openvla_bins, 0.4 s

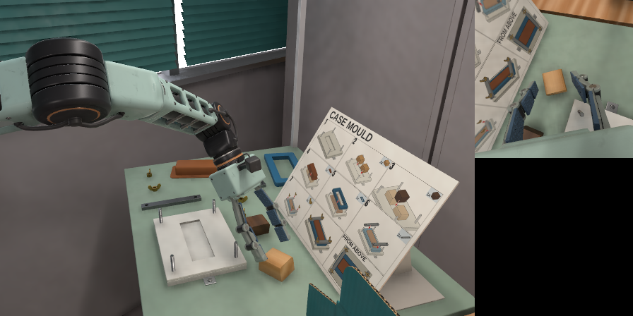R 69 176 808, 45 89 2, -64 33 -70, 74. Base. Camera 568, -1 -91 -42

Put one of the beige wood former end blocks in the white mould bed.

130 135 130 128 128 129 137 128 128 128
